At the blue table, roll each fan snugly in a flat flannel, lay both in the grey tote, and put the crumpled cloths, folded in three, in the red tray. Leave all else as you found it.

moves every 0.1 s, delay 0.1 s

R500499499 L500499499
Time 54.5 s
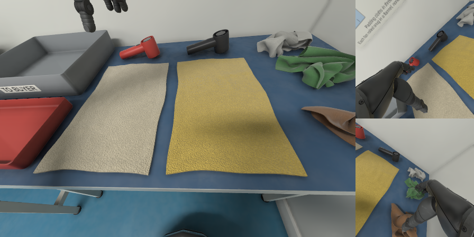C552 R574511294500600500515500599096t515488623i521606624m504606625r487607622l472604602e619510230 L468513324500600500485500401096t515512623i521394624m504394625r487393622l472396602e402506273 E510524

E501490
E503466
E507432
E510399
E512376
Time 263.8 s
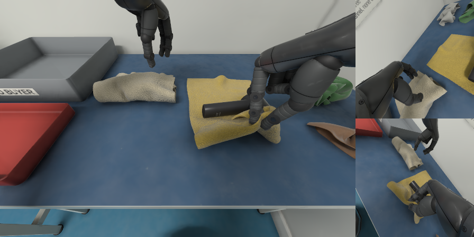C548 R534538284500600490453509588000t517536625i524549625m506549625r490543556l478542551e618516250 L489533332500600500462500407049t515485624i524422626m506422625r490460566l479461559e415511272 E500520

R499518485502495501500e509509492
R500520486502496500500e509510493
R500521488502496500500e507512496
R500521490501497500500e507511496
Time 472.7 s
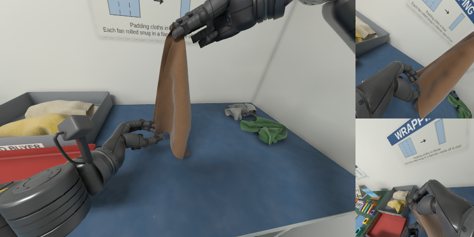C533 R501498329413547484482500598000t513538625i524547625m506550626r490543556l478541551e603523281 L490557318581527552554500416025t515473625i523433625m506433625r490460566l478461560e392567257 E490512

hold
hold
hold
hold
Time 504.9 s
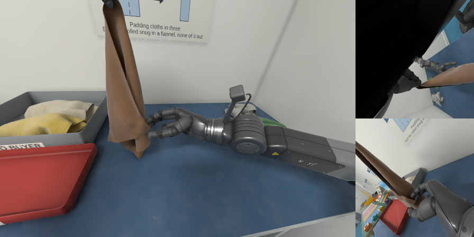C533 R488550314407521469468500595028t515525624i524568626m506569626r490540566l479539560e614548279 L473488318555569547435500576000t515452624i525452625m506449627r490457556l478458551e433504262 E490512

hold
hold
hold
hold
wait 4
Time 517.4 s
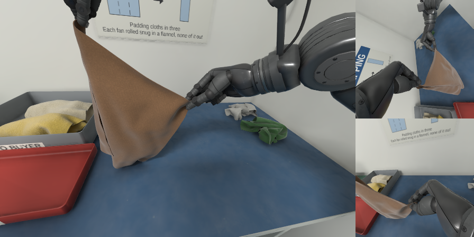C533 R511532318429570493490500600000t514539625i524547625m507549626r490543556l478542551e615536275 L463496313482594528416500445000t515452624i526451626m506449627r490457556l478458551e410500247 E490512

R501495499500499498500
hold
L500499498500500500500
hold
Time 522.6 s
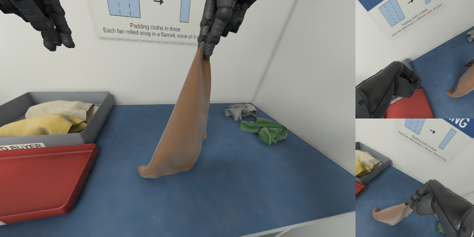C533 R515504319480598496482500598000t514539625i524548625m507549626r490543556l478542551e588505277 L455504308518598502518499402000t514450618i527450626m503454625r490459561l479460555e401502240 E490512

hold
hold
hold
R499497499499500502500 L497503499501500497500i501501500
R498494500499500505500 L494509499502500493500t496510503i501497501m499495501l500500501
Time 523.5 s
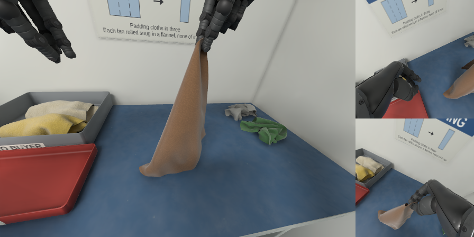C533 R514501319471596495482500598000t514539625i524548625m507549625r490543556l478542551e589506278 L452509308531595506518500402010t511466622i527441628m503442627r490459563l478461557e392509238 E490512

R497489503498500513500 L489525500504500481500t502504501i499492499m501496499l500500502
R496490502497500513500 L491524500503500482500t502501501i498497498m501498499r500501501l500500501
R496490502497500514500 L493525500503500482500t502499501i498500498m501499500r500501501
R497491502498500514500 L494525501503500481500m501500500e479533480
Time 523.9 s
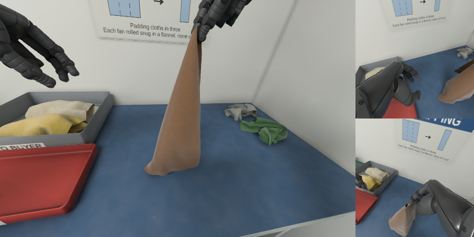C533 R511497321455589492482500598000t514539625i524547625m507549625r490543556l478542551e591509279 L449519308553584510518501402032t512477622i526429627m504431626r490459565l479461560e381524232 E490512

R497492503498500515500 L496526501503500481500t501499501m501500500e482531480
R496493502498500515500 L498525502503500482500t501500501i499500500e485528481
R496492502497500515500 L499526502504500482500t501500501m501500500
R496493503497500515500 L500526502504500481500
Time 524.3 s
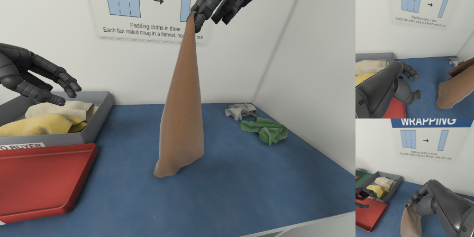C533 R509494322439579489482500598000t514539625i524547625m507549625r490543556l478542551e594513280 L447528309572568513518500402031t513476623i525430626m505431626r490460566l479461560e374535225 E490512

R496493503497500516500e509511502 L501527502503500481500t501499501
R496494503497500516500e510513502 L502526503503501482500i500500499
R496494503497500517500 L504526503503501482500
R496496502497500517500 L505526503503500482500t501500500
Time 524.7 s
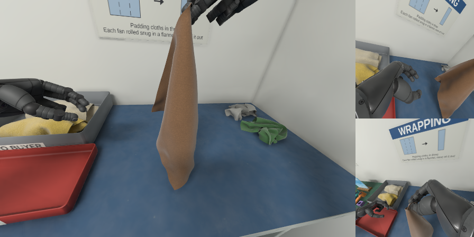C533 R506491323425564486482500598000t514539625i524547625m507549625r490543556l478542551e597517281 L448538311587548516518500402030t514476624i524431626m506431626r490460566l479461560e370545218 E490512

R497497502498500514500 L506522502503500485500
R498497501498500511500 L505516502502500489500
R499497500 L503507500502500493500
hold
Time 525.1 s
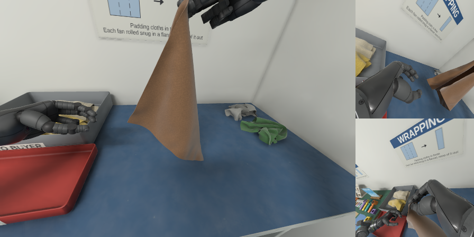C533 R504489324414549484482500598000t514539625i524547625m507549625r490543556l478542551e600523282 L450546312594529517517500402030t515476624i524430625m506431626r490460566l479461560e369552214 E490512

L501499499
hold
hold
hold
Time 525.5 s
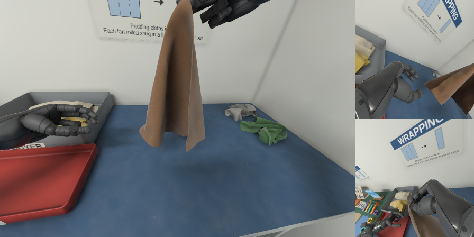C533 R504489324413547484482500598000t514539625i524547625m507549625r490543556l478542551e600523283 L450547312595526517518501402030t515476624i524430625m506431626r490460566l479461560e369552214 E490512

hold
hold
hold
hold
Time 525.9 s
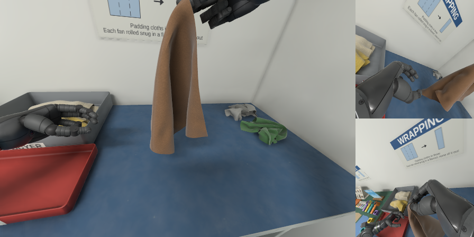C533 R504489324413547484482500598000t514539625i524547625m507549625r490543556l478542551e600523282 L450547312595526517518501402030t515476624i524430625m506431626r490460566l479461560e369552214 E490512

hold
hold
hold
R501499499
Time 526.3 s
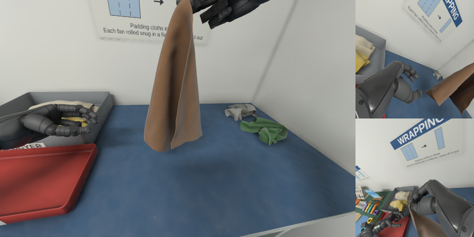C533 R504489324413547484482500598000t514539625i524547625m507549625r490543556l478542551e600523282 L450547312595526517518501402030t515476624i524430625m506431626r490460566l479461560e369552214 E490512

hold
hold
hold
hold
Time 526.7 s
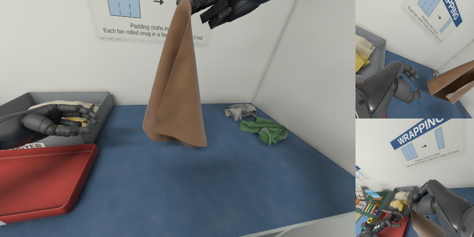C533 R504489324413547484482500598000t514539625i524547625m507549625r490543556l478542551e600523282 L450547312595526517518501402030t515476624i524430625m506431626r490460566l479461560e369552214 E490512

hold
hold
hold
hold
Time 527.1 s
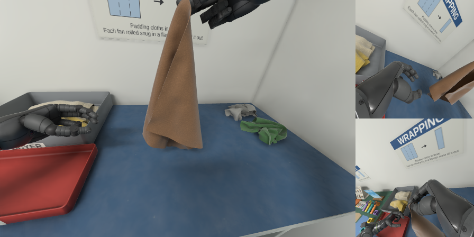C533 R504489324413547484482500598000t514539625i524547625m507549625r490543556l478542551e600523282 L450547312595526517518501402030t515476624i524430625m506431626r490460566l479461560e369552214 E490512

hold
hold
hold
hold
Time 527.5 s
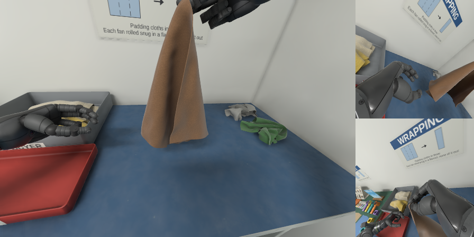C533 R504489324413547484482500598000t514539625i524547625m507549625r490543556l478542551e600523282 L450547312595526517518501402030t515476624i524430625m506431626r490460566l479461560e369552214 E490512

hold
hold
hold
hold
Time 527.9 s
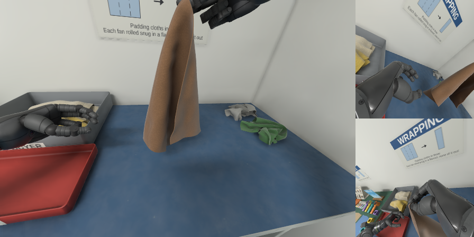C533 R504489324413547484482500598000t514539625i524547625m507549625r490543556l478542551e600523282 L450547312595526517518501402030t515476624i524430625m506431626r490460566l479461560e369552214 E490512

hold
hold
hold
hold
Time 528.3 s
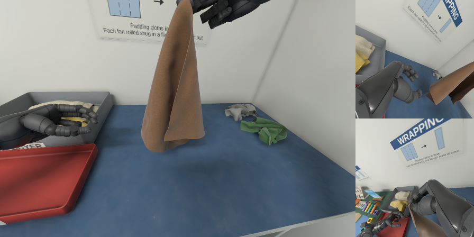C533 R504489324413547484482500598000t514539625i524547625m507549625r490543556l478542551e600523282 L450547312595526517518501402030t515476624i524430625m506431626r490460566l479461560e369552214 E490512

hold
hold
hold
hold
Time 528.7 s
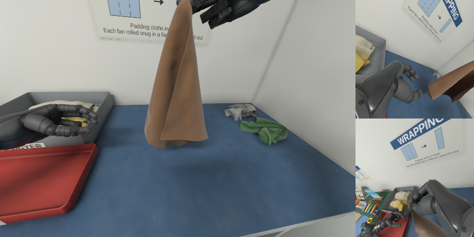C533 R504489324413547484482500598000t514539625i524547625m507549625r490543556l478542551e600523282 L450547312595526517518501402030t515476624i524430625m506431626r490460566l479461560e369552214 E490512

hold
hold
hold
hold
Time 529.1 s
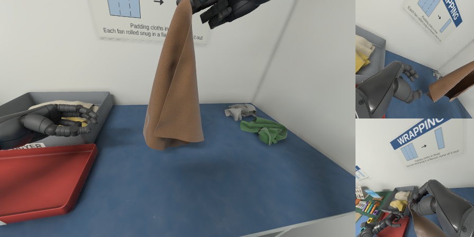C533 R504489324413547484482500598000t514539625i524547625m507549625r490543556l478542551e600523282 L450547312595526517518501402030t515476624i524430625m506431626r490460566l479461560e369552214 E490512

hold
hold
hold
hold
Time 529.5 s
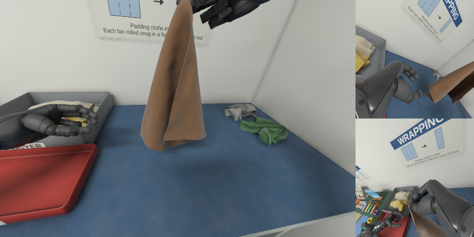C533 R504489324413547484482500598000t514539625i524547625m507549625r490543556l478542551e600523282 L450547312595526517518501402030t515476624i524430625m506431626r490460566l479461560e369552214 E490512

hold
hold
hold
hold
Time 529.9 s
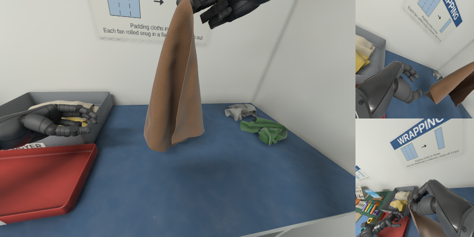C533 R504489324413547484482500598000t514539625i524547625m507549625r490543556l478542551e600523282 L450547312595526517518501402030t515476624i524430625m506431626r490460566l479461560e369552214 E490512

hold
hold
hold
hold
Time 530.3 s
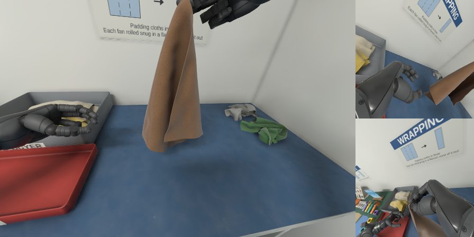C533 R504489324413547484482500598000t514539625i524547625m507549625r490543556l478542551e600523282 L450547312595526517518501402030t515476624i524430625m506431626r490460566l479461560e369552214 E490512

hold
hold
hold
hold
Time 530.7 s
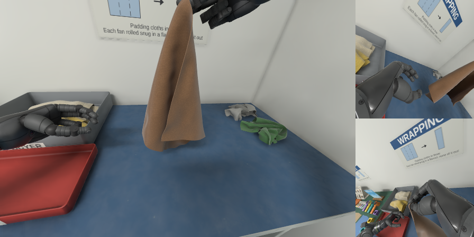C533 R504489324413547484482500598000t514539625i524547625m507549625r490543556l478542551e600523282 L450547312595526517518501402030t515476624i524430625m506431626r490460566l479461560e369552214 E490512

hold
hold
hold
hold
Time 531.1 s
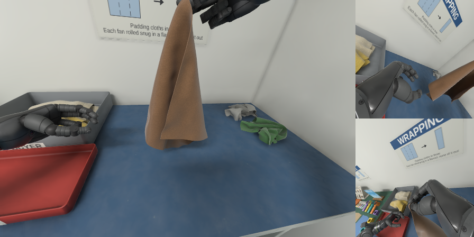C533 R504489324413547484482500598000t514539625i524547625m507549625r490543556l478542551e600523282 L450547312595526517518501402030t515476624i524430625m506431626r490460566l479461560e369552214 E490512

hold
hold
hold
hold
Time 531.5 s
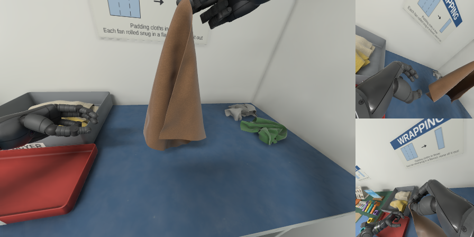C533 R504489324413547484482500598000t514539625i524547625m507549625r490543556l478542551e600523282 L450547312595526517518501402030t515476624i524430625m506431626r490460566l479461560e369552214 E490512

hold
hold
hold
hold
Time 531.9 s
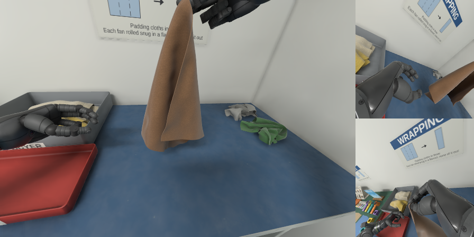C533 R504489324413547484482500598000t514539625i524547625m507549625r490543556l478542551e600523282 L450547312595526517518501402030t515476624i524430625m506431626r490460566l479461560e369552214 E490512

hold
hold
hold
hold
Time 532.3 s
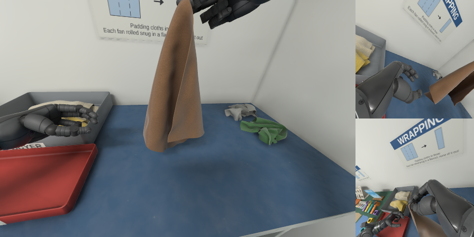C533 R504489324413547484482500598000t514539625i524547625m507549625r490543556l478542551e600523282 L450547312595526517518501402030t515476624i524430625m506431626r490460566l479461560e369552214 E490512

hold
hold
hold
hold
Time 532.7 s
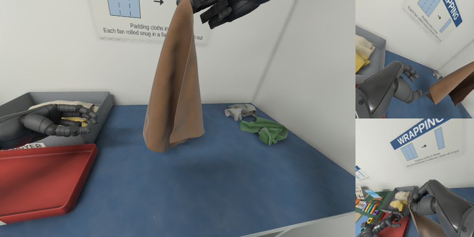C533 R504489324413547484482500598000t514539625i524547625m507549625r490543556l478542551e600523282 L450547312595526517518501402030t515476624i524430625m506431626r490460566l479461560e369552214 E490512

hold
hold
hold
hold
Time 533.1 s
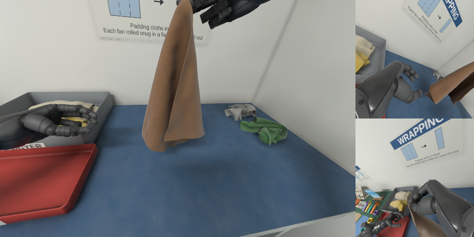C533 R504489324413547484482500598000t514539625i524547625m507549625r490543556l478542551e600523282 L450547312595526517518501402030t515476624i524430625m506431626r490460566l479461560e369552214 E490512

hold
hold
hold
hold
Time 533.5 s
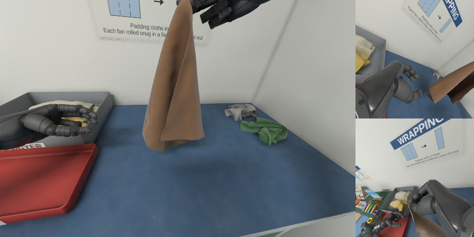C533 R504489324413547484482500598000t514539625i524547625m507549625r490543556l478542551e600523282 L450547312595526517518501402030t515476624i524430625m506431626r490460566l479461560e369552214 E490512

hold
hold
hold
hold
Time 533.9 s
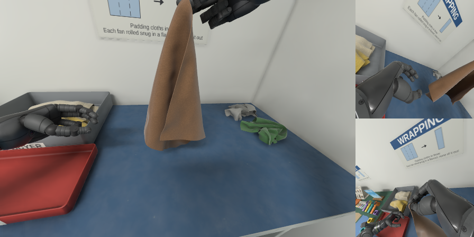C533 R504489324413547484482500598000t514539625i524547625m507549625r490543556l478542551e600523282 L450547312595526517518501402030t515476624i524430625m506431626r490460566l479461560e369552214 E490512

hold
hold
hold
hold
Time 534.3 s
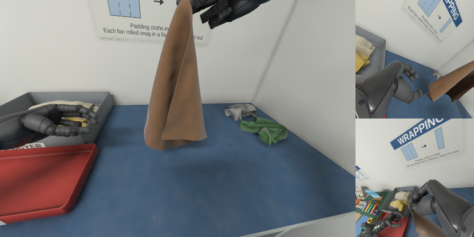C533 R504489324413547484482500598000t514539625i524547625m507549625r490543556l478542551e600523282 L450547312595526517518501402030t515476624i524430625m506431626r490460566l479461560e369552214 E490512

hold
hold
hold
hold
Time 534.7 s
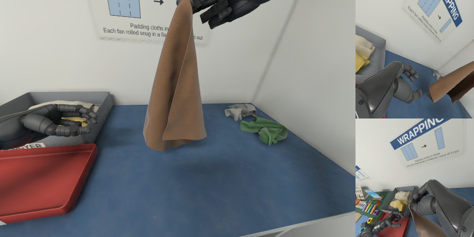C533 R504489324413547484482500598000t514539625i524547625m507549625r490543556l478542551e600523282 L450547312595526517518501402030t515476624i524430625m506431626r490460566l479461560e369552214 E490512

hold
hold
hold
hold
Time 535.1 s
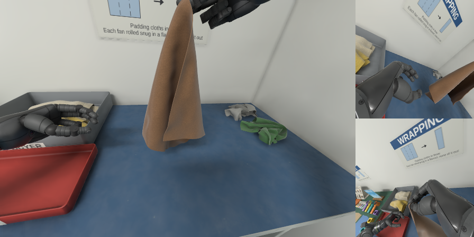C533 R504489324413547484482500598000t514539625i524547625m507549625r490543556l478542551e600523282 L450547312595526517518501402030t515476624i524430625m506431626r490460566l479461560e369552214 E490512

hold
hold
hold
hold
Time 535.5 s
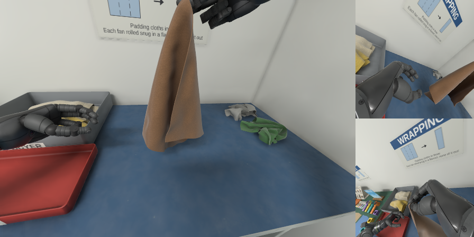C533 R504489324413547484482500598000t514539625i524547625m507549625r490543556l478542551e600523282 L450547312595526517518501402030t515476624i524430625m506431626r490460566l479461560e369552214 E490512

hold
hold
hold
hold
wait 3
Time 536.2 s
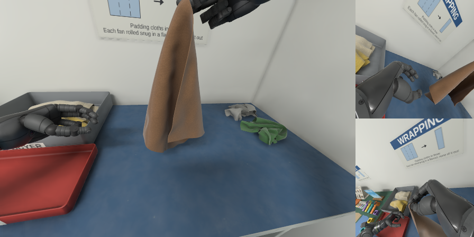C533 R504489324413547484482500598000t514539625i524547625m507549625r490543556l478542551e600523282 L450547312595526517518501402030t515476624i524430625m506431626r490460566l479461560e369552214 E490512

hold
hold
hold
hold
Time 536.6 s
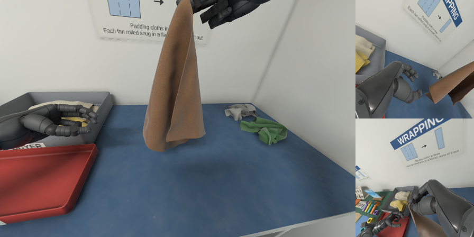C533 R504489324413547484482500598000t514539625i524547625m507549625r490543556l478542551e600523282 L450547312595526517518501402030t515476624i524430625m506431626r490460566l479461560e369552214 E490512

hold
hold
hold
hold
